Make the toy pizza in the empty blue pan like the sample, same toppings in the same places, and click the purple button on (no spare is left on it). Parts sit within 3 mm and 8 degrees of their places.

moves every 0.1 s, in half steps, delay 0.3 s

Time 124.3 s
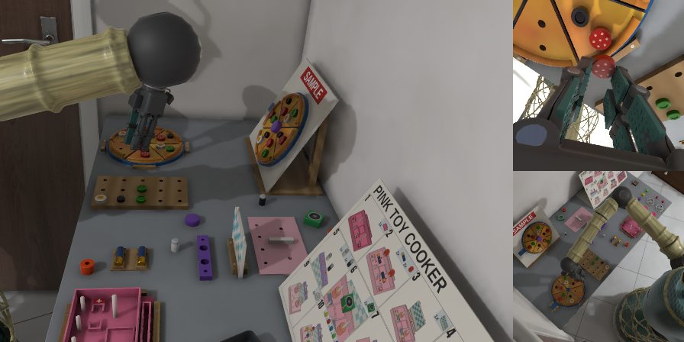C530 R437650541477595481562500421024e470556440

R487504519
hold
R500500500
hold
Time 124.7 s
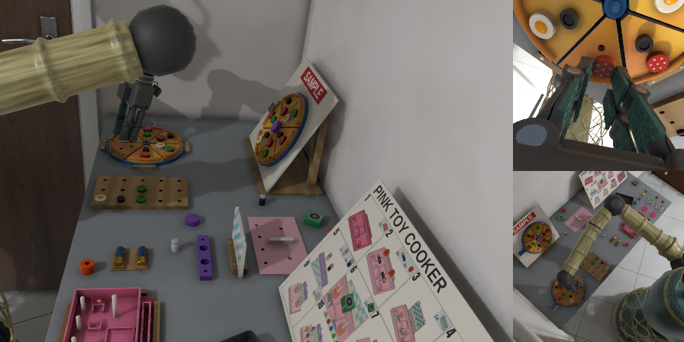C530 R427652555477595481562500421024e467558455

R500502500
R503508503
R508516504
R505518503
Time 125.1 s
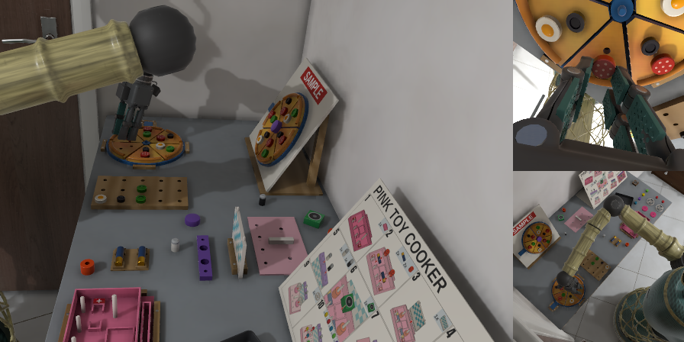C530 R426653556476595482562500421024e467558456

R503514501
R500512500
R498512501
R500512500
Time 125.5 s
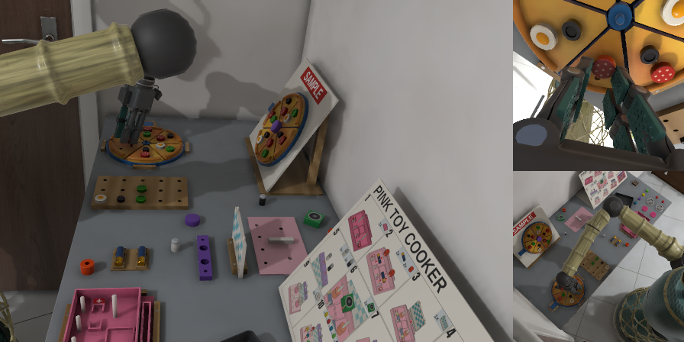C530 R427656556476595482562500421024e467560456

R500510500
hold
hold
R500498500500500500510
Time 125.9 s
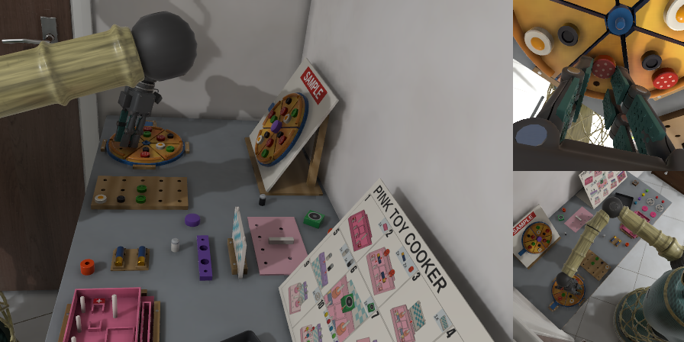C530 R427659556476595482562500421024e467561457

R500498500500500500505
hold
hold
hold
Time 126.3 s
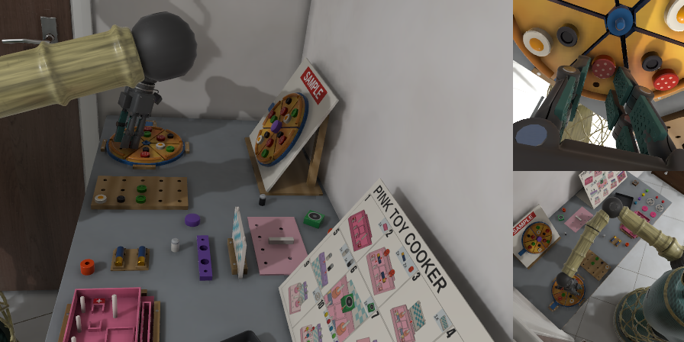C530 R427659556476595482562500421035e467561457

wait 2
R501482496
R504466486500500500503e502484479
R513468460e509486455
R523482432e516488430
